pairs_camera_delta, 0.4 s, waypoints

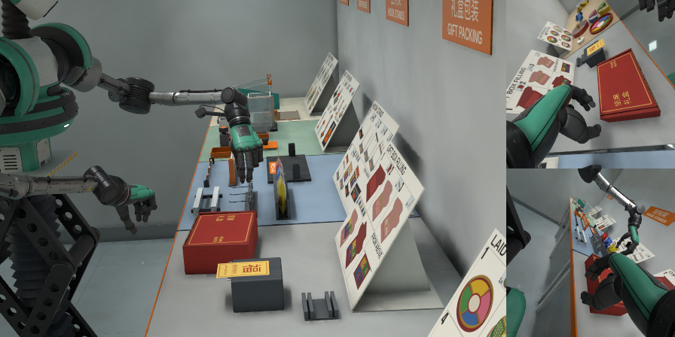R -277 130 1701, 15 81 56, 32 -58 75, 29, tips 15 24 124, 24 67 125, 7 68 125, -10 40 66, -21 39 59. L -28 19 1920, 6 96 26, -27 -24 93, 36, tips 15 -21 124, 23 -72 125, 7 -72 126, -10 -40 66, -21 -39 60. Base. Camera 697, -6 -96 -26

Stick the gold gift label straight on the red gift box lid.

R: position x=+37 y=-7 z=-16 rotation rx=+14.4 ry=+21.3 rz=-4.8 grip=-7 thumb thumb_x=+1 thumb_y=+6 thumb_z=-1 index index_x=+0 index_y=-3 index_z=+0 middle middle_x=+0 middle_y=-2 middle_z=+0 ring ring_x=+0 ring_y=+0 ring_z=-2 little little_x=+0 little_y=+0 little_z=-1 | L: position x=+0 y=+0 z=+0 grip=+1 thumb thumb_x=+0 thumb_y=+0 thumb_z=+0 index index_x=+0 index_y=+0 index_z=+0 middle middle_x=+0 middle_y=+0 middle_z=-1 little little_x=+0 little_y=+0 little_z=+0 | base forward=+0 left=+0 turn_left=+0.0
